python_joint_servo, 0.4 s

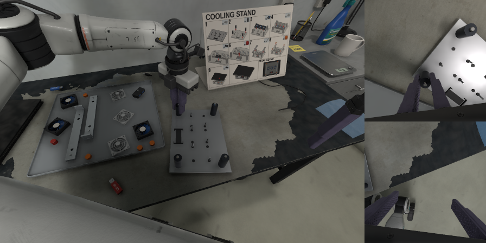R joints -26 132 28 116 -57 71 -140, 392 -295 168, 0 0 -100, 0 -100 0, 128. L joints 95 26 -103 81 -84 80 -154, 528 133 45, 0 0 -100, -47 -88 0, 22. Torso joints 206. Base. Head 15 52. Camera 143 19 468, 60 16 -78, 25 -97 0
right.servo_j([-0.458, 2.302, 0.490, 2.016, -1.003, 1.237, -2.448])
right.gripper.move(0.128)
left.servo_j([1.665, 0.455, -1.800, 1.413, -1.458, 1.398, -2.690])
left.gripper.move(0.022)
torso.move(0.206)
base.move(0.000, 0.000, 0.000)
head.move(0.253, 0.901)

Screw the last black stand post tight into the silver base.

left.servo_j([1.665, 0.455, -1.800, 1.413, -1.458, 1.398, -2.702])
left.gripper.move(0.074)
head.move(0.252, 0.900)
